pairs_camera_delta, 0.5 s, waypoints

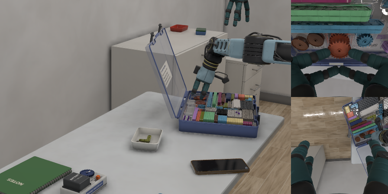R 374 -312 1980, -2 95 32, -54 26 -80, 112, tips 19 -66 131, 19 66 131, -19 66 131, -19 -66 131. L 201 3 1925, -34 87 36, -18 31 -93, 28, tips 19 22 109, 19 -22 109, -19 -7 108, -19 6 109. Camera 1413, 2 -95 -32

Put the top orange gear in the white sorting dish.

R: position x=+0 y=+0 z=+0 | L: position x=+1 y=-26 z=-9 grip=-15 thumb thumb_x=+0 thumb_y=-2 thumb_z=-1 index index_x=+0 index_y=+4 index_z=-2 middle middle_x=+0 middle_y=+1 middle_z=-1 ring ring_x=+0 ring_y=-2 ring_z=-2
